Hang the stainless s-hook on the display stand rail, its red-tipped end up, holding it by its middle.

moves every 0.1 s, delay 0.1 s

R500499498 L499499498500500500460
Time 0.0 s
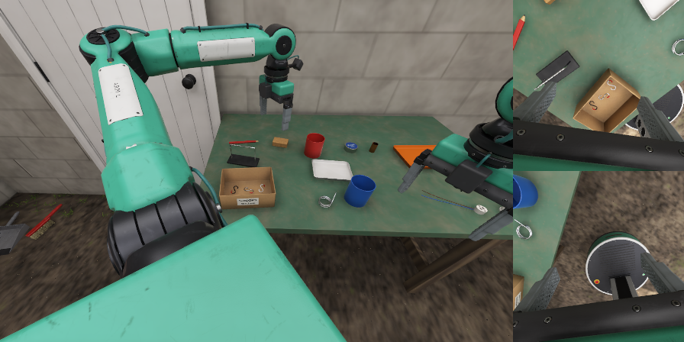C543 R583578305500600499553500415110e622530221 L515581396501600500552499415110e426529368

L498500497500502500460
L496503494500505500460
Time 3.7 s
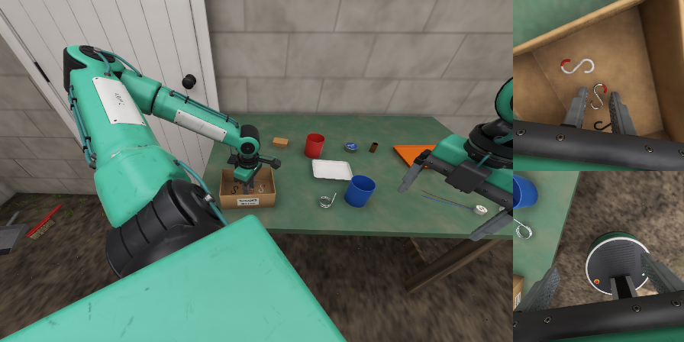C543 R583578305500600499553499415110e622530222 L494637371500600500454500411029e414536362

hold
hold
L499500499500500500484
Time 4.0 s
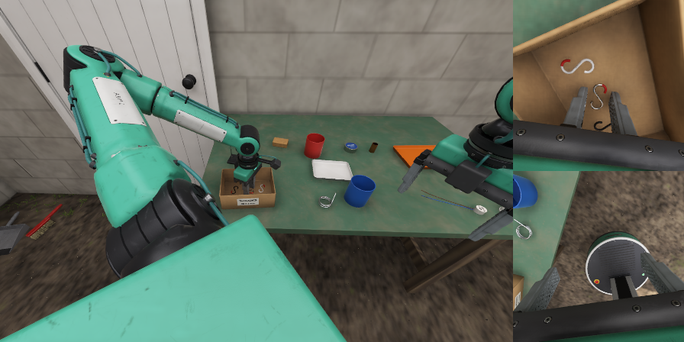C543 R583578305500600499553499415110e622530222 L494637371500600500454500411029e414536362

hold
hold
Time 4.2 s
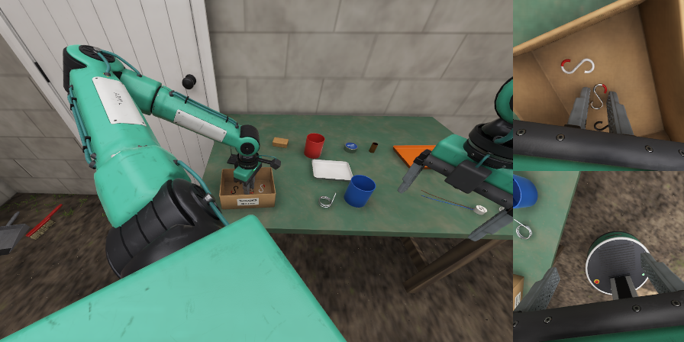C543 R583578305500600499553499415110e622530222 L494637371501600500454500411017e414536362

hold
hold
L499501499500500500496
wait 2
R496500503502504502460 L499493499
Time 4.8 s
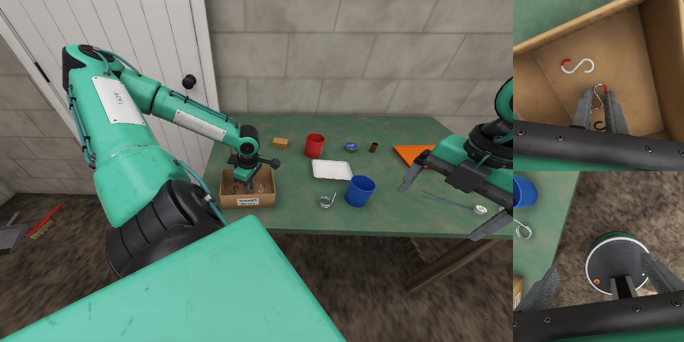C543 R583578305500600499553499415110e622530222 L494637371501600500453500411016e414536362

R492501508504508505460 L499484499
R487501512506513508460 L500470499
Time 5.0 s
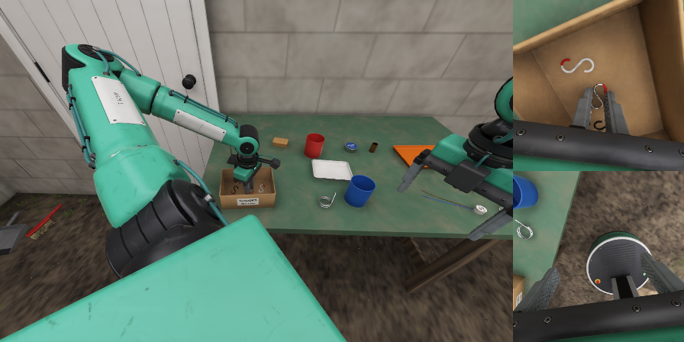C543 R582578306498600500551501414110e622531222 L494636371501600500454500411016e413535362

R483502516507518510467 L501458498
R479502520508522514500 L504448497499496500500e490489487
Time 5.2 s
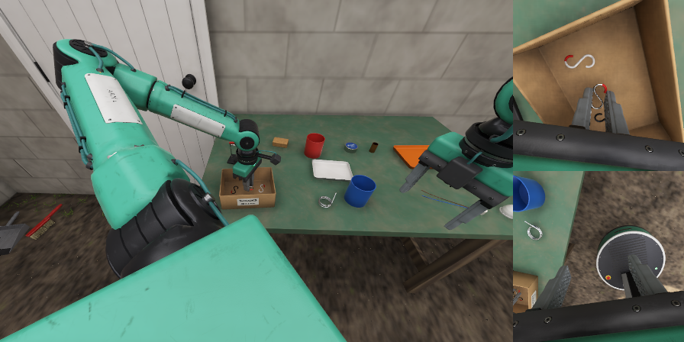C543 R580579309493600505542507410070e623532222 L494631371501600500454500411016e412532359

R477502524509524517500 L509445496497491499500
R477503525507525518500 L519455492493482498500
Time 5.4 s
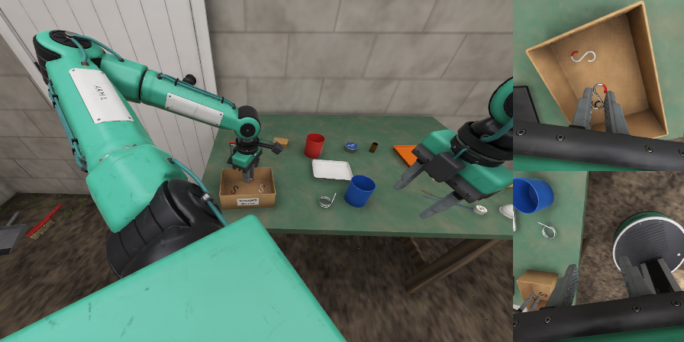C543 R575579314485598512526516405056e623535223 L495620371501600500456500410016e410529356

R476503526506524520500 L529469489490473497500
R476502527505524521500 L534479488488469497500
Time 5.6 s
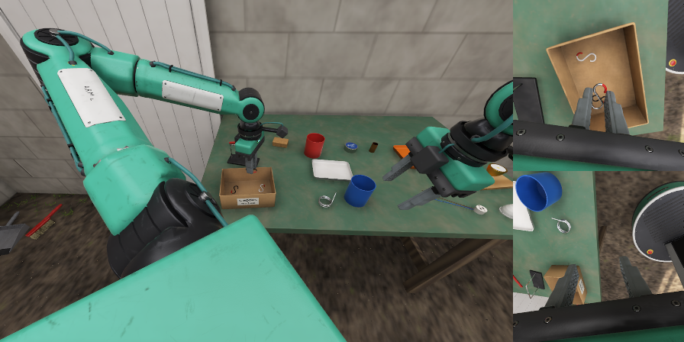C543 R570580319475595521505523403056e624539225 L499609369502600495467496406016e409529356

R476502526504523522500 L534483488487469498500
R476501525503522523500 L533484487486469500500
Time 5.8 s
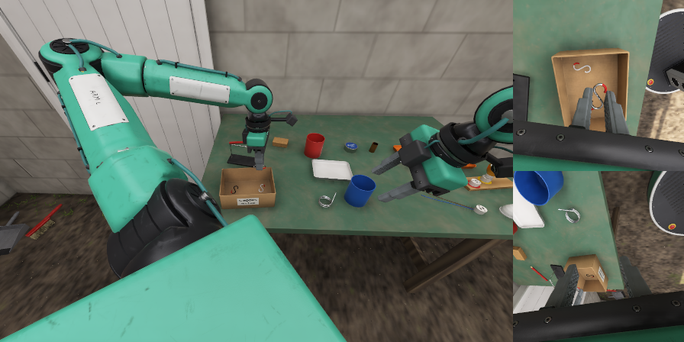C543 R565581325465589529483525405056e624544226 L506604367506599488489488401016e412534360

R476501524502521524500e499522507 L533484487486469501500
R476501525501520525500 L533485487486470502500
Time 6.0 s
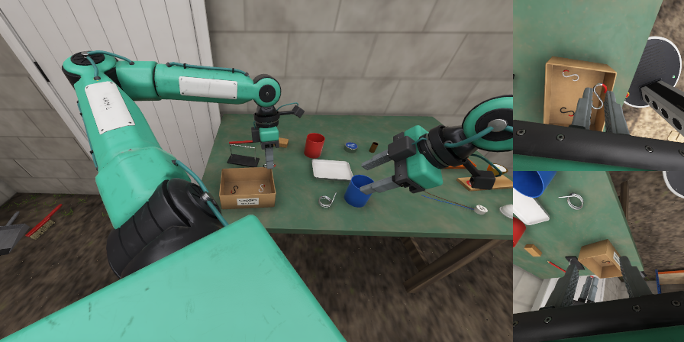C543 R559581331456582537464522409056e624549227 L513601364510597479512478403016e415541364

R476501526500519526500 L533485487485471503500
R472504528498517527500 L530486488486474504500
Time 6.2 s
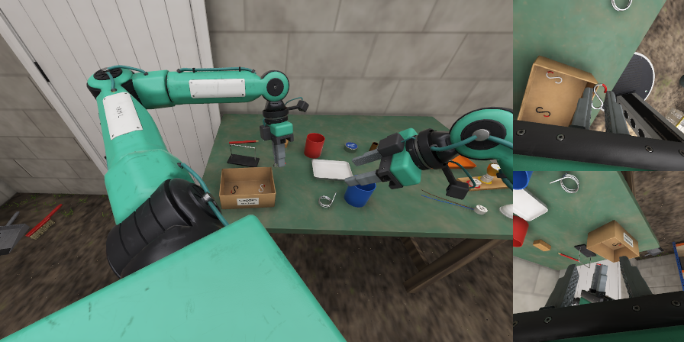C543 R554582337448573545447514416056e623553229 L520598362514595472534469411016e420550369

R469508530498515526500 L525487490488478504500
R470511528499511519500 L519490492491483504500
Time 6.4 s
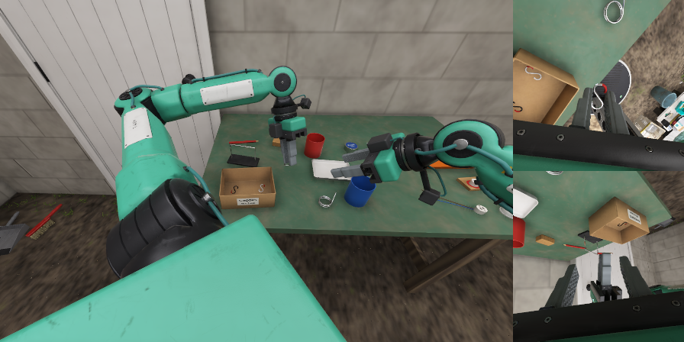C543 R548582343441563551435500424056e622559232 L527595360517592465552461424016e426564374

R474512523499506511500 L513493493493488503500
R481511515 L506496496
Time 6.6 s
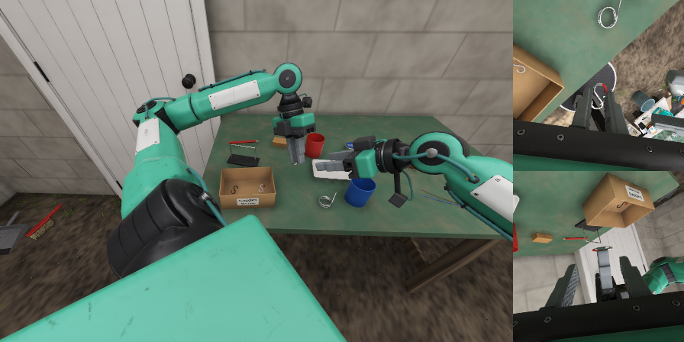C543 R542585350436554555429488430056e618565236 L531592358520590460563458435016e432572375

R488508508501501501500 L501498498
R494503503
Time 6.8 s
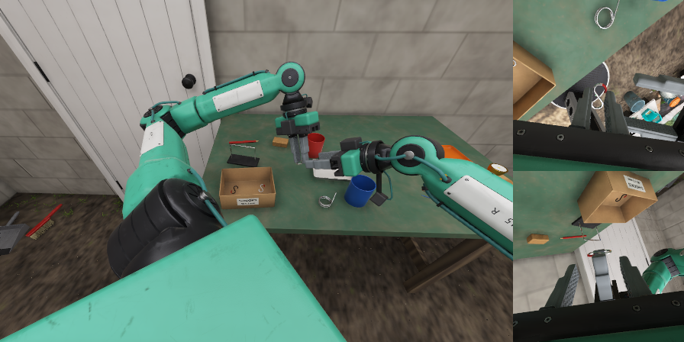C543 R537588354435552556429485432056e615567240 L533592357521589459566456439016e434574376

L500499498
hold
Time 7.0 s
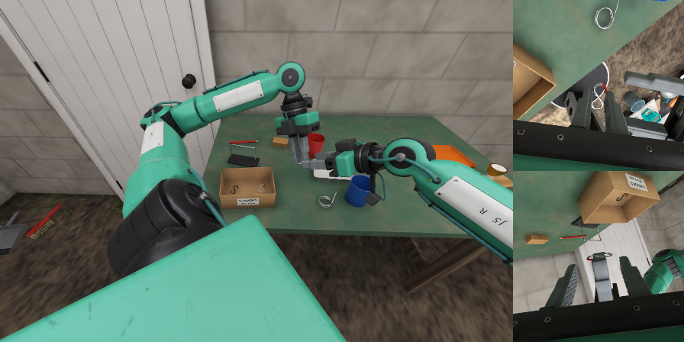C543 R536589355436551557428485432056e615568241 L533592357521589459566456439016e434574376

hold
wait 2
R500498498
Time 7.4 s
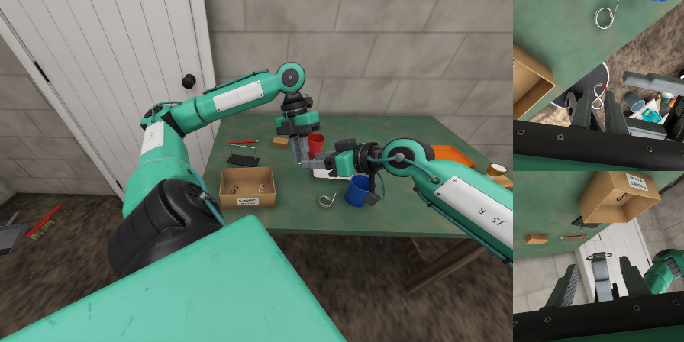C543 R536589355436551557428485432056e614568241 L533592357521589459566456439016e434574376

R499498497 L499499498
hold
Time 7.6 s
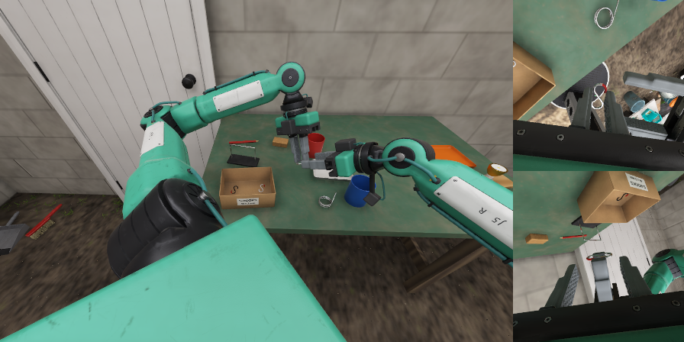C543 R536589355436551557428485432056e614568241 L533592357521589459566456439016e434574376

hold
hold
R498501500
